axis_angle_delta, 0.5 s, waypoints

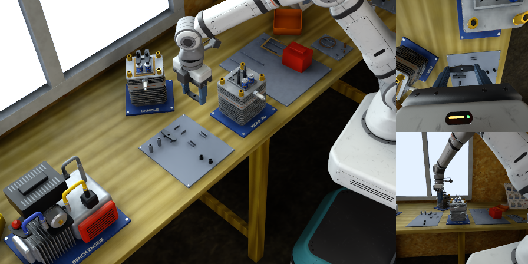R 561 281 128, 1 0 -100, -98 20 -1, 59. Base. Camera -150 1203 1247, 41 -53 -74, -83 -56 -6

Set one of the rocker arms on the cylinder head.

position: -6.4 -9.1 8.7; rotation: -0.70 0.69 -0.17 0.2; gripper: 5.3
base: 0.0 0.0 0.0
